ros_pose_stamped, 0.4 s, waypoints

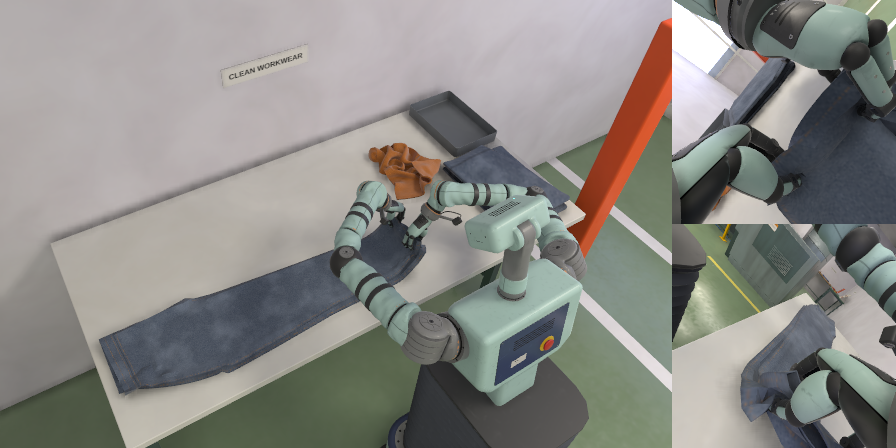R 464 -39 89, 0 2 -100, 0 100 2, 4, tips 12 32 104, 17 48 105, 3 49 104. L 575 -40 87, 0 1 -100, 0 100 1, 4, tips 14 -32 103, 18 -48 105, 3 -49 104. Base. Camera -416 841 1554, 55 -37 -75, -52 -85 3
right_pose: {position: {x: 0.4639, y: -0.0395, z: 0.0893}, orientation: {x: 0.000, y: -1.000, z: -0.010, w: 0.001}}
right_gripper: {position: 0.0037}
right_thumb: {thumb_x: 0.0121, thumb_y: 0.0322, thumb_z: 0.1036}
right_index: {index_x: 0.0170, index_y: 0.0484, index_z: 0.1051}
right_middle: {middle_x: 0.0035, middle_y: 0.0486, middle_z: 0.1044}
left_pose: {position: {x: 0.5749, y: -0.0402, z: 0.0870}, orientation: {x: 0.000, y: 1.000, z: 0.007, w: 0.001}}
left_gripper: {position: 0.0041}
left_thumb: {thumb_x: 0.0145, thumb_y: -0.0315, thumb_z: 0.1035}
left_index: {index_x: 0.0182, index_y: -0.0476, index_z: 0.1046}
left_middle: {middle_x: 0.0031, middle_y: -0.0488, middle_z: 0.1041}
base: {forward: 0.0000, left: 0.0000, turn_left: 0.000}

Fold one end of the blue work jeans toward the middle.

right_pose: {position: {x: 0.4642, y: -0.0311, z: 0.0988}, orientation: {x: 0.000, y: -1.000, z: 0.000, w: -0.001}}
right_gripper: {position: 0.0000}
right_thumb: {thumb_x: 0.0147, thumb_y: 0.0476, thumb_z: 0.0970}
right_index: {index_x: 0.0173, index_y: 0.0369, index_z: 0.1007}
right_middle: {middle_x: 0.0039, middle_y: 0.0446, middle_z: 0.1023}
left_pose: {position: {x: 0.5751, y: -0.0322, z: 0.0974}, orientation: {x: 0.000, y: 1.000, z: -0.002, w: 0.002}}
left_gripper: {position: 0.0000}
left_thumb: {thumb_x: 0.0151, thumb_y: -0.0469, thumb_z: 0.0971}
left_index: {index_x: 0.0168, index_y: -0.0383, index_z: 0.1011}
left_middle: {middle_x: 0.0033, middle_y: -0.0445, middle_z: 0.1022}
base: {forward: 0.0000, left: -0.0001, turn_left: 0.000}
